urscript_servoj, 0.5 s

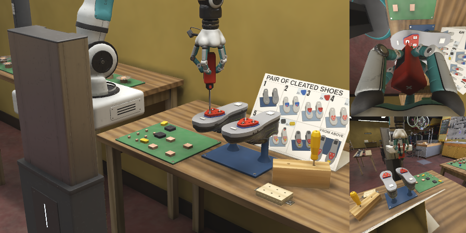R joints 13 8 117 0 55 43, 490 -96 355, 0 0 -100, 56 -83 0, 38, tips 0 -27 144, 27 -12 144, 20 20 145, -3 25 142, -23 -2 142. Torso joints 764. Base. Camera -800 -1197 809, 66 66 -35, 70 -71 -2
servoj([0.2208, 0.1340, 2.0473, 0.0004, 0.9577, 0.7528])
rq_move(194)
set_thumb([0.000, -0.027, 0.144])
set_index([0.027, -0.012, 0.144])
set_middle([0.020, 0.020, 0.145])
set_ring([-0.003, 0.025, 0.142])
set_little([-0.023, -0.002, 0.142])
set_torso([0.764])
set_base([0.000, 0.000, 0.0000])

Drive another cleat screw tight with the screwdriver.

servoj([0.2213, 0.1479, 2.0579, 0.0015, 0.9329, 0.7516])
rq_move(218)
set_thumb([0.000, 0.009, 0.117])
set_index([-0.021, 0.007, 0.099])
set_middle([-0.013, -0.017, 0.100])
set_ring([0.012, -0.016, 0.103])
set_little([0.020, 0.003, 0.104])
set_base([0.000, 0.000, 0.0001])
